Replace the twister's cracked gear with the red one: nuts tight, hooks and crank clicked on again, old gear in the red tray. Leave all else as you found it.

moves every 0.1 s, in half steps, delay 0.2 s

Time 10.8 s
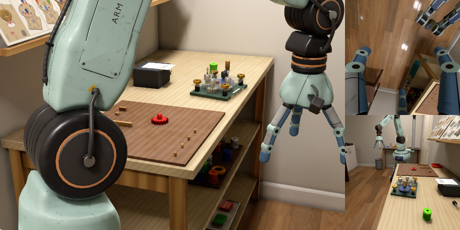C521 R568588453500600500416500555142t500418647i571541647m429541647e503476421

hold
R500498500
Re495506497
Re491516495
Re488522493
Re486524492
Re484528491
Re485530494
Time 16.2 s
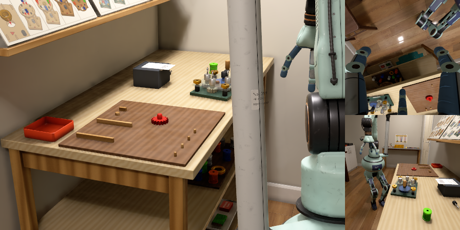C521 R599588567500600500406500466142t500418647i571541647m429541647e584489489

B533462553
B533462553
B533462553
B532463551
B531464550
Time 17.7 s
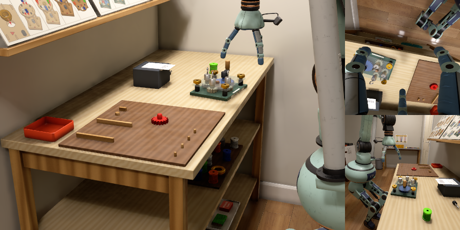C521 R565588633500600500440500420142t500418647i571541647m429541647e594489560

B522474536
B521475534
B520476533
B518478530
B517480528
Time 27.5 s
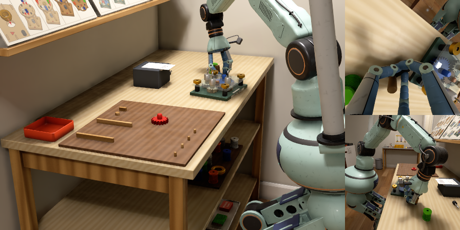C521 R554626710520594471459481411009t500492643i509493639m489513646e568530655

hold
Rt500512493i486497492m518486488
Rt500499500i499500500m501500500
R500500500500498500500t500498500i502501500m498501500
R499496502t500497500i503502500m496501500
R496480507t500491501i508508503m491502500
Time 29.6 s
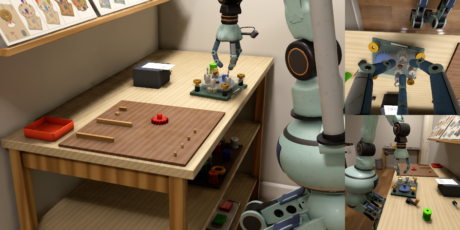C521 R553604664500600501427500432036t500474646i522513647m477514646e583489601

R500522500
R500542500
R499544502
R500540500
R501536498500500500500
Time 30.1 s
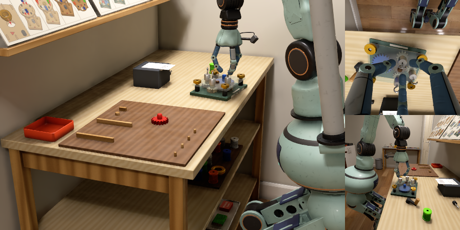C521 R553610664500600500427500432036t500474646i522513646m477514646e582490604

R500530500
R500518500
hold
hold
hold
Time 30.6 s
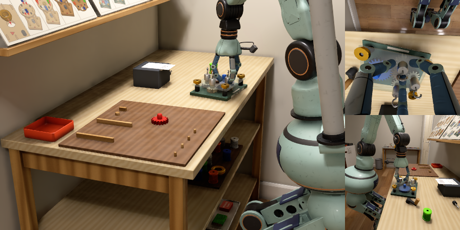C521 R553618664500600500427500432036t500474646i522513646m477514646e578492609

Rt500504500i496498500m503498500
hold
Rt500504500i496498500m503498500
Rt500504500i496498500m503498500
Rt500504500i496498500m503498500
R500498500t500504500i496497500m503498500
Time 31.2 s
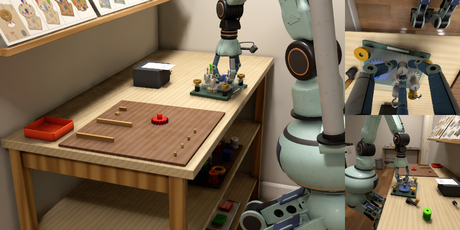C521 R553618664500600500427500432028t500479646i519511647m480512646e578492609

R500494500t500504500i496497500m504498500
R500488500t500499500i500500499m504498500
R500488500t500505497i493496496m506496497
R499490502t500517491i478487486m520488488
R499490502t500523487i472484480m526485481
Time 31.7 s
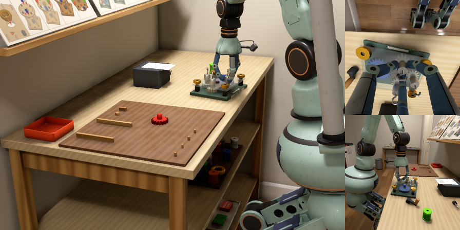C521 R553616664500600500427500432022t500481647i516509647m484510647e579492609

R499488502t500525486i469482477m528484479
R500492500t500523487i471483479m527485480
R500494500t500520489i474485482m525486483
R500490500
R500486500
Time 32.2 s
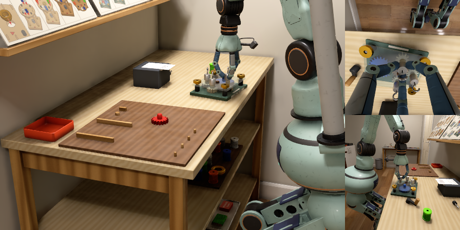C521 R553614664500600500427500432017t500484645i514508646m485508646e580491607

R500490500
hold
hold
R502488508
R506476522500504500500
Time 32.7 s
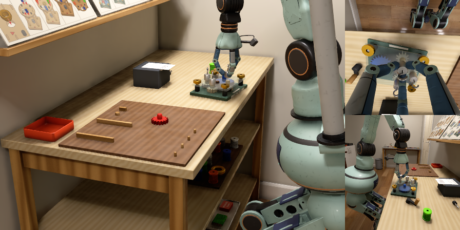C521 R553612664500600500427500432017t500484645i514508646m485508646e581491606

R515482549500514500500
R523496576500524500500
R529512593500528500500
R532524601501530498500t500522488i472483480m527485481
R533534604501532498500t500524485i469481476m530484477
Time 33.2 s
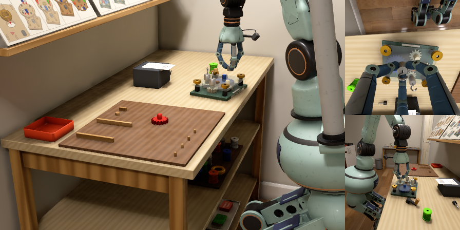C521 R557609677500600500419499442017t500484645i514508646m485508646e580492611

R530542600500532500500t500527483i466480472m533482473
R529550593502532501500t500528482i465479470m534481472
R523554579503528499500
R516550554503520499500
R508542527503510499500
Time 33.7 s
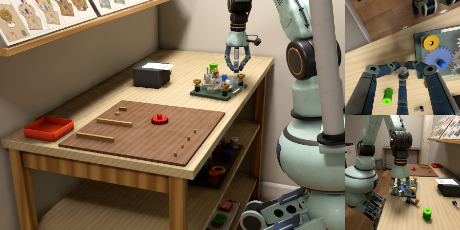C521 R566620703500600499405499468017t500484645i514508646m485509645e579503634

R502532508
R500524500t500526485i467481474m531482475
R498512499t500520489i473484481m525486482
Ri474484482m525486483
Rt500523487i471483478m528484479
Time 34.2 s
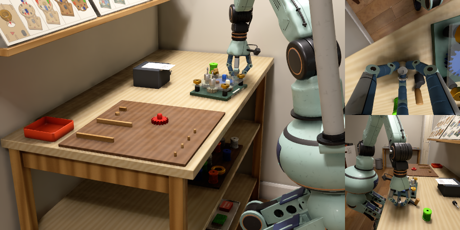C521 R568629709500600500403500474017t500484645i514508646m485509645e578511643

Rt500525485i468481475m531483476
Rt500521489i473484481m526486482
Rt500507497i490494495m510495495
Rt500499500i501500500m499500500
R500502500500498500500t500497500i503502500m497502500
R500500500t500495500i504502500m496502500
R500482500t500492500i507504500m494504500
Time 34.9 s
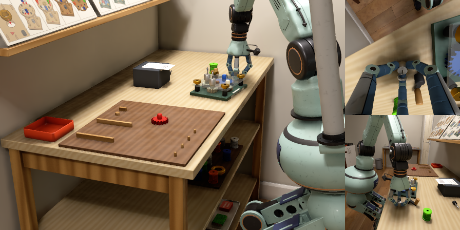C521 R568629709500600500403500474019t500483646i515508646m484509646e578511643

R499460497m495503501
R498448492
R491446484t500499501i501501501
R474444456500496500500
R456446426500494500500
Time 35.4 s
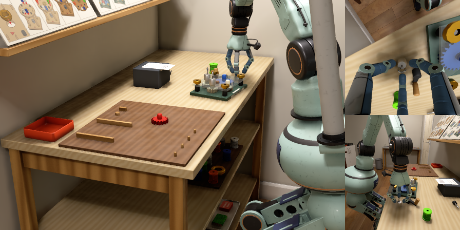C521 R567622708500600500404500474036t500474646i522513646m478513646e579507639

R447454408500494500500
R444462402498494499500
R441468398497494501500
R441474398497494501500
R441478398498494499500
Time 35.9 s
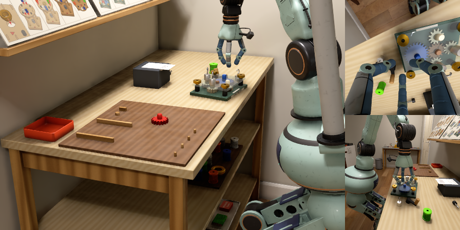C521 R556608688501600501405501469036t500474647i522513647m478513647e578496620

R444486402498494499500
R457498424497494501500
R473506454
R486506476
hold
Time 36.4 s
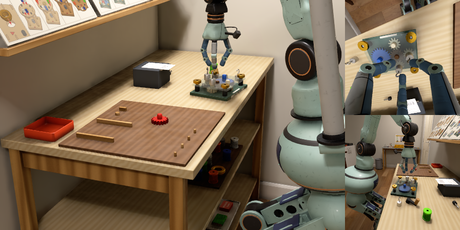C521 R541604663501600501407501464036t500474647i522513647m478513647e580491604

hold
hold
R500522500
R500542500
R500546500
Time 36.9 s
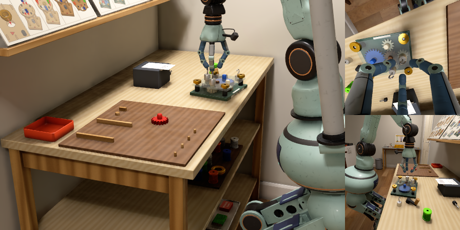C521 R539604660500600500407500464036t500474647i522513647m478513647e580490603

R500540500
R500536500
R500530500
R500518500
hold
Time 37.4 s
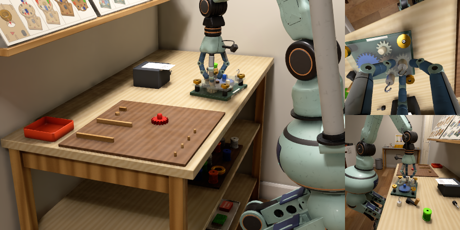C521 R539615660501600499407500464036t500474647i522513647m478513647e575493608

hold
R500500500
Rt500506500i495497500m504497500
hold
Rt500506500i495497500m504497500
Rt500506500i494497500m505498500
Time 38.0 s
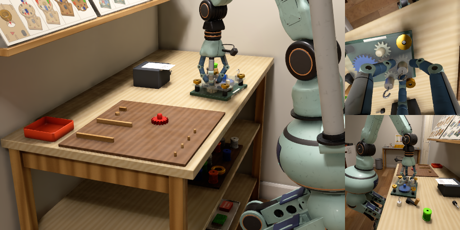C521 R539618660500600500407500464034t500475647i522512647m478513647e574494610

Rt500506500i495497500m505498500
Rt500501500i494497500m505498500
Rt500506497i492495496m507496497
R500494500t500518490i477487485m521488487
R500488500t500529482i466480472m532481474
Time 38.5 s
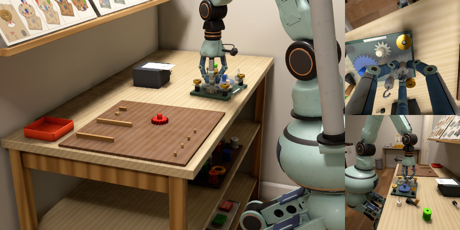C521 R539618660500600500407500464021t500482648i516509648m484510647e574494609

R500488500t500531479i464479467m536480469
R497490501t500528483i467480472m533482474
R500490500t500522488i473483479m527485481
R500492500500498500500t500521488i474483480
R500494500m527486481
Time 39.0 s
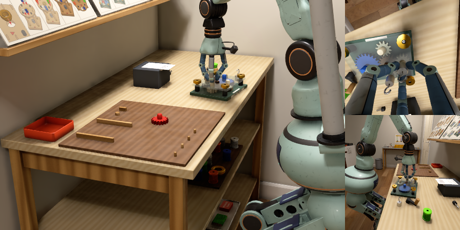C521 R539615660500600500407500464017t500485646i513509647m485508646e575493608

R500492500
R500488500
R500486500
hold
hold
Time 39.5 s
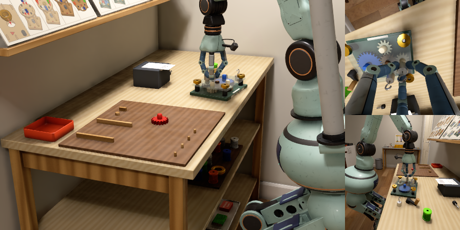C521 R539613660500600500407500463017t500484646i514508647m485508646e576492607

R500500500
hold
R501498498
R498486495
R496478486
R491486466
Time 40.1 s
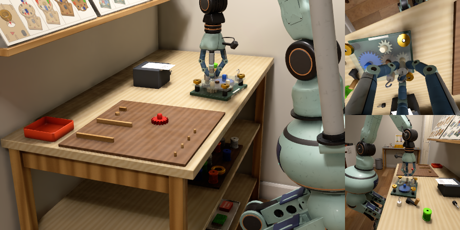C521 R539611659500600500407500463017t500484646i514508647m485509646e577492606

R486504442
R480528428
R476548419
R479560425t500524486i469483476m529483478
R485564440499498502500t500527484i466481472m532481474
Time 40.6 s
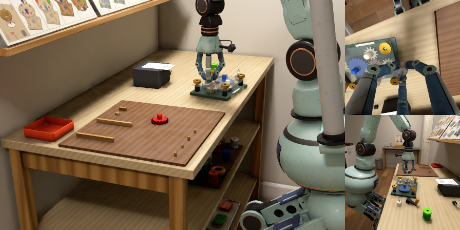C521 R535613646501600500407501463017t500484646i514508647m485509646e579490601

R492556464t500529481i464479468m535480470
R497542485
R498530495
R499522497t500524486i469482476m531484477
R500510500t500521489i473484481m527486482
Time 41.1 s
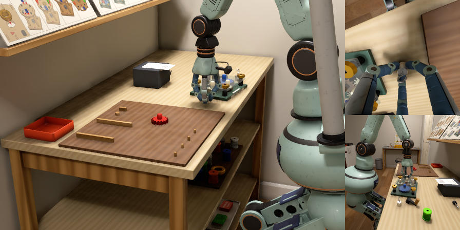C521 R532627634500600500407500462017t500485646i514508646m485508646e571493603

Rm527486481
Rt500524486i469483476m530483477
Rt500523487i470484478m529484479
Rt500516492i478488486m521489487
Rt500506498i492496497m508496497
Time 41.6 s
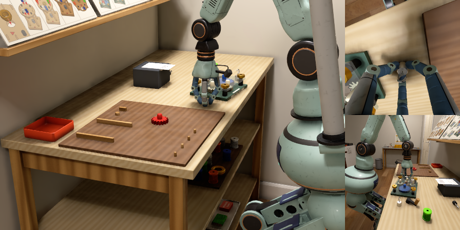C521 R532629634500600500407500462017t500484646i514508647m485508646e569495604

Rt500499500i501500500m499501500
R500502500t500497500i502501500m498501500
R500498500t500495499i504502499m496502499
R500482500t500491500i508505499m493504500
R499462502t500493500
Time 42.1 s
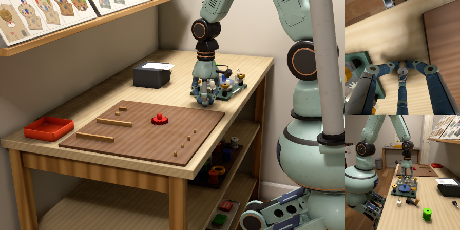C521 R532629634500600500407500462022t500481646i517509647m483510646e569495604

R502448505i504503500m497502500
R502440517m500501500
R502438547i499500500
R504440577
R506446599
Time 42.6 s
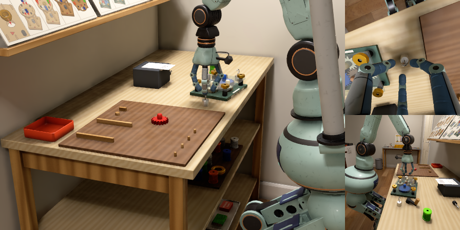C521 R532617637499600500408499462037t500474646i523514646m477513646e577491600

R507456609
R507466609
R507478601
R506492578
R503506549
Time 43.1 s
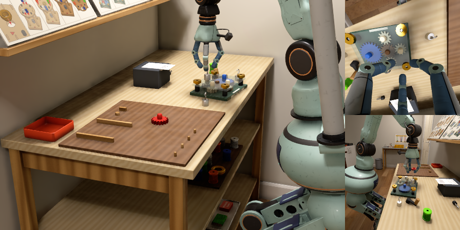C521 R534604664500600499408499462036t500474646i522513646m478513646e577492606

R501506523
hold
hold
hold
R498522499
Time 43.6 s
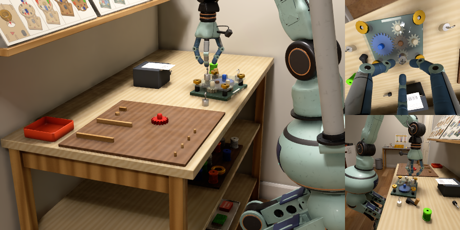C521 R535604674500600500408500462036t500474646i522513646m478513646e574495613

R499542497
R500546500
R500540500
R501536498
R500530500
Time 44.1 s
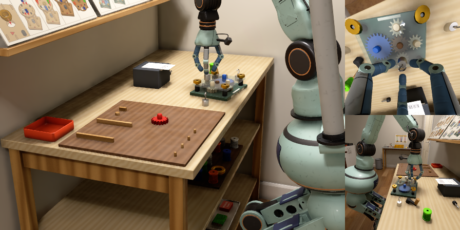C521 R535612674500600500408500462036t500474646i522513646m478513646e572497616

R500518500
hold
hold
R500500500t500504500i496498500m503498500
R500500500500498500500
Rt500504500i496497500m503498500
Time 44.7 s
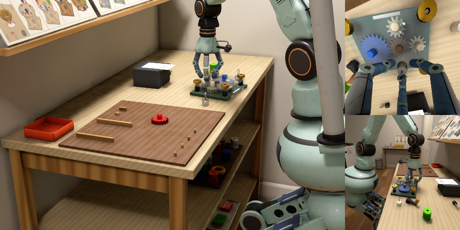C521 R535618674500600500408500462036t500474646i522513646m478513646e570499618

R500500500t500504500i496497500m503498500
Rt500504500i496497500m503498500
Rt500504500i496498500m504498500
R500494500t500504500i496498500m504498500
R500488500t500499500i501500500m504498500
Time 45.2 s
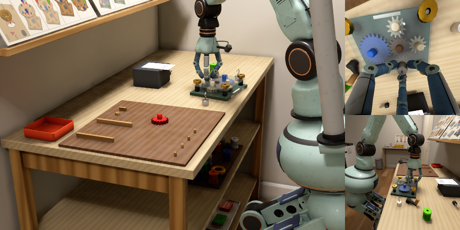C521 R535618674500600500408500461024t500480646i517510646m482511646e570499618

R500486500t500506498i492495496m507496497
R500490500t500518491i478487486m521487487
R500492500t500523487i472484480m526485481
R499490502t500525485i470483477m528483478
R500488500t500526483i468482474m530481474
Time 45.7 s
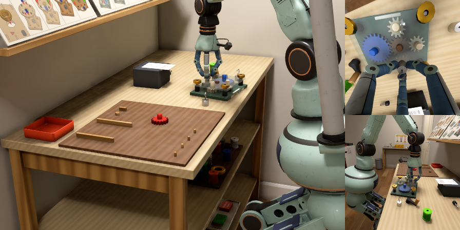C521 R535616674500600500408500461019t500482647i515508646m485509646e571498617

R500492500t500526483m531481474
R500490500t500527483i468481473m531480474
R500486500i467480472m532480473
R500490500t500527483m532479472
Rt500528482i466480470
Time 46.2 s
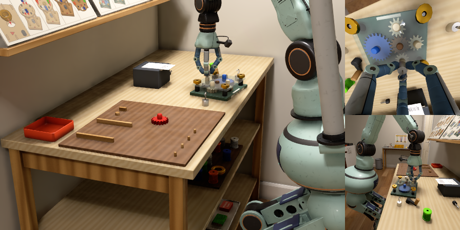C521 R535613674500600500408500461017t500484645i514508646m486509646e572497616

hold
hold
R499486506
R494476520
R484486546
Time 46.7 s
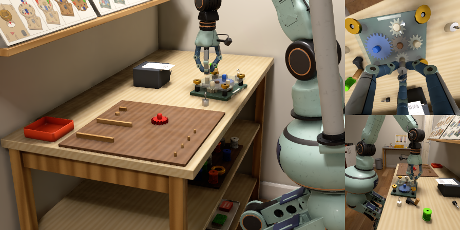C521 R535612674500600500408500461017t500484645i513508645m486509646e572497616

R474506573500498500500
R468526589
R467542596
R469556590502498501500i467480471m533479471
R472564578
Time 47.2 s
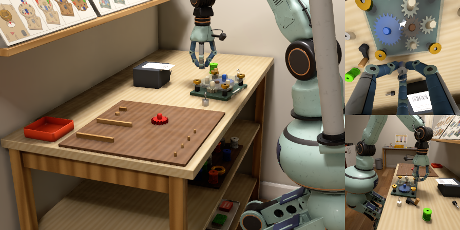C521 R530611689500600499408500460017t500484645i513508645m486509646e568503625

R481558551
R491548525
R497534510
R499524502
R500514500
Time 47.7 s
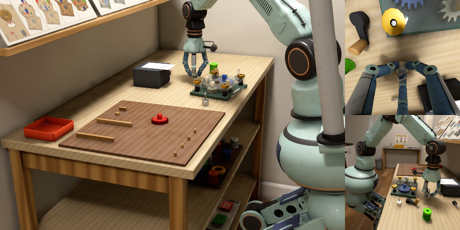C521 R524626706500600499409500460017t500484645i513508645m486509646e561519641

hold
hold
Rt500515492i481488488m518488488
R500504500500498500500t500499500i499500500m501500500
Rt500498500i502501500m498501500
R500500500t500496500i503502500m497502500
